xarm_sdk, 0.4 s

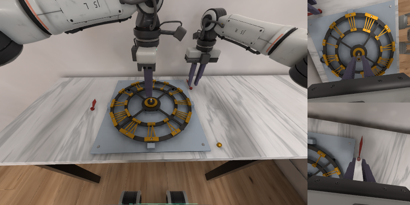R 599 -205 40, 0 0 -100, 2 -100 0, 23. L 462 17 98, 0 1 -100, -100 3 0, 23. Base. Head 0 46. Camera 151 0 354, 70 0 -72, 0 -100 0
right.set_servo_cartesian([599.4, -205.2, 40.1, -180.0, 0.2, 1.3])
right.set_gripper_position(154)
left.set_servo_cartesian([462.5, 17.2, 98.4, 179.9, 0.3, -91.8])
left.set_gripper_position(153)
base.move(0.0, 0.0, 0.0)
head.move(-0.1, 45.9)

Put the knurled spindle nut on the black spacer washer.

left.set_servo_cartesian([461.5, 11.3, 94.4, 179.9, 0.0, -91.6])
left.set_gripper_position(70)
base.move(0.2, 0.0, 0.0)
head.move(-0.1, 45.8)
